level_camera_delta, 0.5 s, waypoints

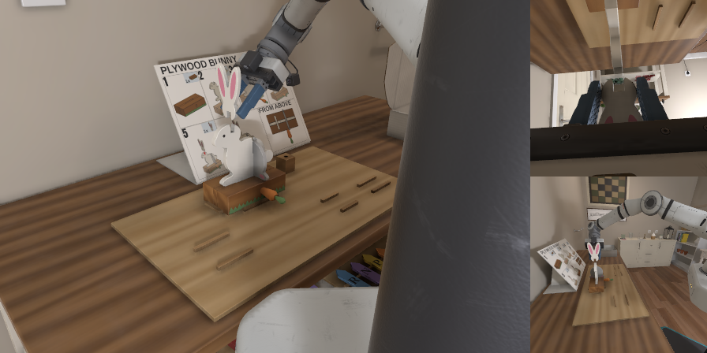R -59 255 819, -53 68 -51, 69 -1 -72, 41. Camera 473, 0 45 89, 100 -1 0

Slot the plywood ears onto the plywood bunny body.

R500513499500500501490
